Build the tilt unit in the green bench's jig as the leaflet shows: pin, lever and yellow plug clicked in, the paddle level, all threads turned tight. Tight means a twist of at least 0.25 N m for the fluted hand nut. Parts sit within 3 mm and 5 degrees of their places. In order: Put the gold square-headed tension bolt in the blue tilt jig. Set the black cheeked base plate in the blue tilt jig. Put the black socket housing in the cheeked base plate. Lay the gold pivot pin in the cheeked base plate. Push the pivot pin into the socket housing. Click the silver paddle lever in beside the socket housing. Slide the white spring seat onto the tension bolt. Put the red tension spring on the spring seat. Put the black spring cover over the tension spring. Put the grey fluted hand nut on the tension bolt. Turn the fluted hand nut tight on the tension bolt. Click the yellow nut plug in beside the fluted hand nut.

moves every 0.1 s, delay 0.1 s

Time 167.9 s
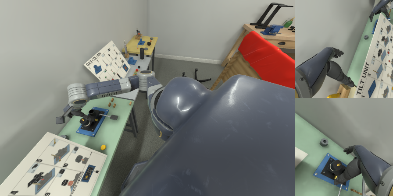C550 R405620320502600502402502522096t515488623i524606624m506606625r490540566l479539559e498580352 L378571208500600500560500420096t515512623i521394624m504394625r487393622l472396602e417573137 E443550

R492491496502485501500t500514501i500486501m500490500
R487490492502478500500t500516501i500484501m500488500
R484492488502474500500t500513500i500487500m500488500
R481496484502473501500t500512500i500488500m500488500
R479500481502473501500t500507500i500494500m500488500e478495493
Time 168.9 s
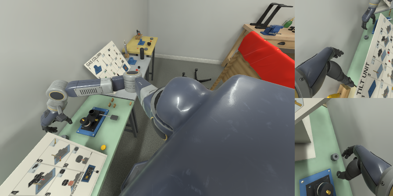C550 R386621306495600508419501441055t515512624i524582625m506582625r490540566l479539560e480578345 L378571208500600500560500420096t515512623i521394624m504394625r487393622l472396602e417574137 E443550

R479530485501474503500t500499500m500499500
R484527490501478502500t500496500i500502500r500500501l500500501
R489521496501484502500
R496511499501492502500
hold
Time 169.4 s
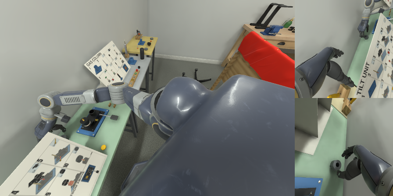C550 R374636299489599506453500412054t515513624i524581625m506581625r490540566l479539560e466583331 L378572208500600500560500420096t515512623i521394624m504394625r487393622l472396602e417574137 E443550

hold
R501499500500500500500
R501500500
hold
hold
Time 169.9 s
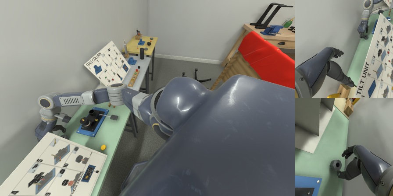C550 R374636299488599506453500412054t515512624i524581625m506582625r490540566l478539560e466583331 L378571208500600500560500420096t515512623i521394624m504394625r487393622l472396602e417574137 E443550

hold
R501504500
R501510500
R501513499
R501514499
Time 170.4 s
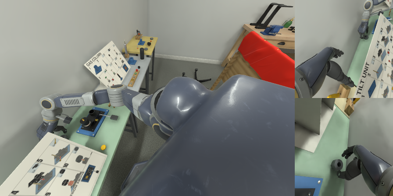C550 R374640299488599506453500412054t515512624i524581625m506582625r490540566l478539560e466585330 L378571208500600500560500420096t515512623i521394624m504394625r487393622l472396602e417574137 E443550

R502513500e498503497
R502511501
R501509501
R501507500
hold
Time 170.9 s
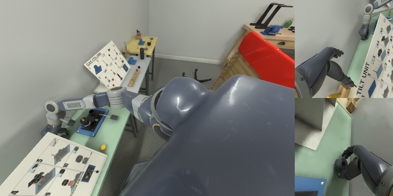C550 R374646299488599506453500412054t515512624i524581625m506582625r490540566l478539560e465587328 L378571208500600500560500420096t515512623i521394624m504394625r487393622l472396602e417573137 E443550

R502500500
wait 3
Rt500505500i500495500m500495500
hold
Rt500505500i500495500
Rt500504500i500495500m500495500
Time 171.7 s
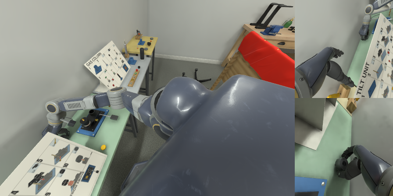C550 R374647299488599507453500412048t515515624i524578625m506578625r490540566l478539560e465587328 L378571208500600500560500420096t515512623i521394624m504394625r487393622l472396602e417573137 E443550

Rt500504500i500495500
Rt500499500i500498500m500496500
Rt500505499i499498499m500499499l500500499
Rt501517496i499493498m500494498r500500497l501500498
Rt502529493i499488498m500489497l501500497
Rt503530492i499486497m499487496r500500497
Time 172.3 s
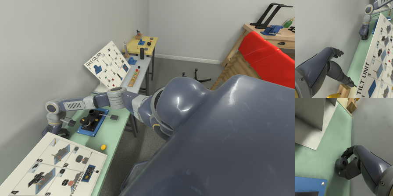C550 R374647299488599507453500412040t515519624i524574625m506574625r490540565l479539559e465587328 L378571208500600500560500420096t515512623i521394624m504394625r487393622l472396602e417573137 E443550

Ri498484497m499485496r500500497l501500497
Rt503529492r500500497
Rr500500497l501500498
Rr500500497l500500498
hold
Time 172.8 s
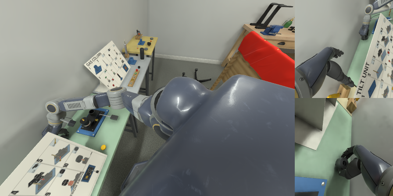C550 R374647299488599506453500412039t515520624i524573625m506573625r491540561l480539555e465587328 L378571208500600500560500420096t515512623i521394624m504394625r487393622l472396602e417573137 E443550

R501498500r500501497l500500498
R501495500
R502488500500499500500
R504478502500497500500r499501499l500501499
R508472505500493500500
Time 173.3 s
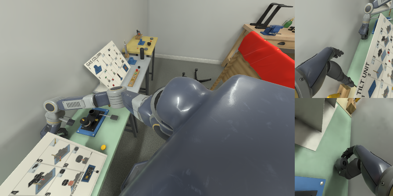C550 R374643299488599506454500411039t515520624i524573625m506573625r491541558l479539553e466586329 L378571208500600500560500420096t515512623i521394624m504394625r487393622l472396602e417573137 E443550

R514471509500488500500
R519471512500484500500t502530491r500501499l500501499e503486511
R521471514500482500500e503484511
R523472516499482500500
R525473516499482500500
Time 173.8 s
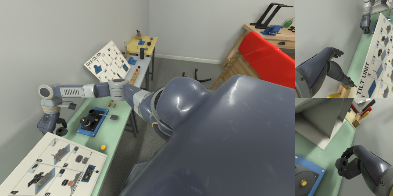C550 R383627305486599503480500402039t515520624i524573625m506574625r490542556l478541551e467579335 L378571208500600500560500420096t515512623i521394624m504394625r487393622l472396602e417573137 E443550

R527475517500482499500
R528478518500482499500
R529482519500482499500
R531487520500482500500e509492510
R528493519500484500500e509493509
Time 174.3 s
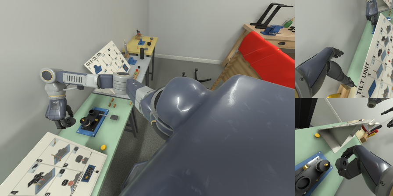C550 R399615315486599498517500401039t515520624i524573625m506574625r490542556l478541551e473573342 L378571208500600500560500420096t515512623i521394624m504394625r487393622l472396602e417573137 E443550

R523498515500488499500
R515500509500493499500
hold
R502500500500499500500
hold
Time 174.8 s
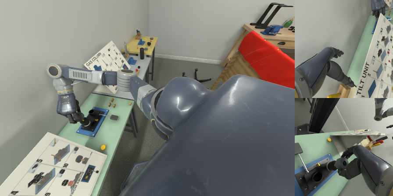C550 R405615320487599496529500404039t515520624i524573625m506574625r490542556l478541551e475573344 L378571208500600500560500420096t515512623i521394624m504394625r487393622l472396602e417573137 E443550

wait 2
R501500500
R501503501
R502505501
R502505501500500501500
R502505501
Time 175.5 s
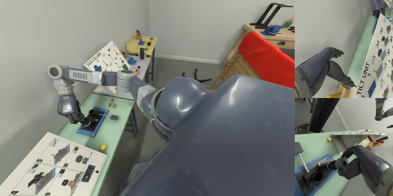C550 R405617320487599496529500404039t515520624i524573625m506574625r490542556l478541551e476574343 L378571208500600500560500420096t515512623i521394624m504394625r487393622l472396602e417573137 E443550

R502504500
R502504500
R502504500500500501500
R502504501
R501503501
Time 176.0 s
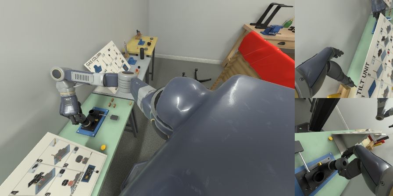C550 R406619320486599496529501404039t515520624i524573625m506574625r490542556l478541551e477576344 L378571208500600500560500420096t515512623i521394624m504394625r487393622l472396602e417573137 E443550

R501504500
R501504499
R502504500
R502503500
hold
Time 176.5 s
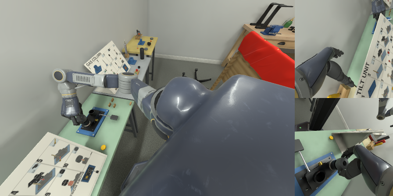C550 R406622320486599496529500404039t515520624i524573625m506574625r490542556l478541551e477577343 L378571208500600500560500420096t515512623i521394624m504394625r487393622l472396602e417573137 E443550

hold
hold
hold
R501500500500502500500
R501500500500504500500
R501501500500507500500
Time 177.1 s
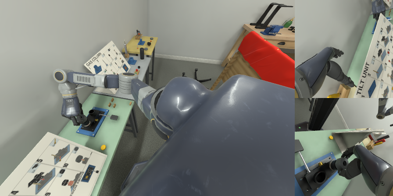C550 R405622320486599496527500404039t514520624i524573625m506574625r490542556l478541551e477577343 L378571208500600500560500420096t515512623i521394624m504394625r487393622l472396602e417573137 E443550

R501501500500512500500e510504505
R502501500500526500500
R502502500500540501500e537517514
R502501500500546501500
R501501499500547500500
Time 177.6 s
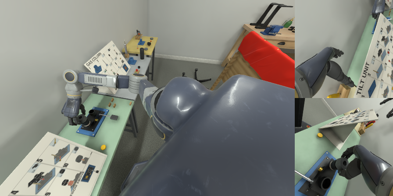C550 R406622320486599505471501404039t514520624i524573625m506574625r490542556l478541551e492583349 L378571208500600500560500420096t515512623i521394624m504394625r487393622l472396602e416573137 E443550

R500501499500547500500e531509506
R501501499501547500500
R501501499501546500500e515511499
R501501499500545501500e505518492
R500501500500546500500
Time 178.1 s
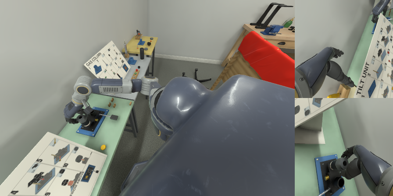C550 R405622320495599514408501461039t514520624i524573625m506574625r490542556l478541551e502590349 L378571209500600500560500420096t515512623i521394624m504394625r487393622l472396602e416573137 E443550

R500501500501547500500
R500501500501547500500
R500501500501545500500
R501501500501529500500
R501501500501511499500
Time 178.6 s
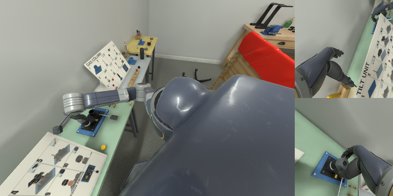C550 R405622320505599514407500536039t514520624i524573625m506574625r490542556l478541551e492594343 L378571209500600500560500420096t515512623i521394624m504394625r487393622l472396602e417573137 E443550

R502501501t504529492m500485495r500501499l500501500
hold
Rt504524494i499487497m500488496
R502501500500498500500t501509499i499495500m500495499
R502502500500496500500t499500500i500501500m500501500r500499501l500499500
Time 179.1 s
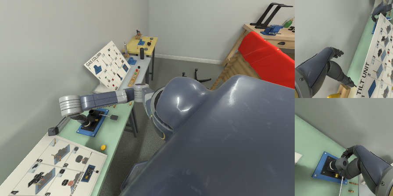C550 R405622320505599514407500537039t515519624i524573625m506574625r490543556l478542551e491594343 L378571208500600500560500420096t515512623i521394624m504394625r487393622l472396602e417573137 E443550

R502502500500493499500t499498500i500502500m500502500
R502502501499489498500t499498500i500503500m500503500
R501501502496475493500t500496500i500504500m500504500e509490510
R500500502492460487500t500493500i500506500m500507500r500499504l501500501
R499497501491452484500t501496500m500504500l501499505
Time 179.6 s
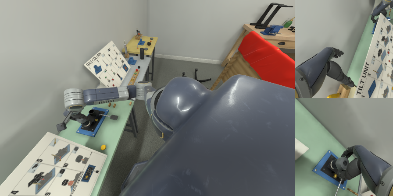C550 R405623320512599511401512499050t514514624i524579626m506579625r490541557l478541551e494590347 L378571208500600500560500420096t515512623i521394624m504394625r487393622l472396602e417573137 E443550

R498496500493450483500
R499497498497449488500i500501500r500499505l500499503
R501498497499448496500i500499500l500500502
R503498498499448500500i500499500r500500504l500500502e482489495
R504499499500448500500r500500502
